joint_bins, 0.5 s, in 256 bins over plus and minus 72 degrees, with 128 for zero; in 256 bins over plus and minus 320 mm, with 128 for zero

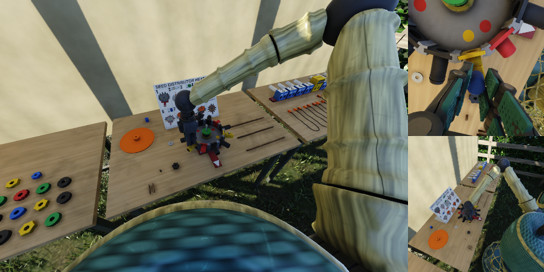R joints 123 18 53 118 110 56 154, 589 35 957, 0 -1 -100, -95 -31 1, 21. Torso joints 646. Base. Head -4 48. Camera 129 -5 1493, 67 -4 -74, -6 -100 0

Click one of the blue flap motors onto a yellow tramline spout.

127 127 127 128 126 127 129 26 128 128 128 128 128 128
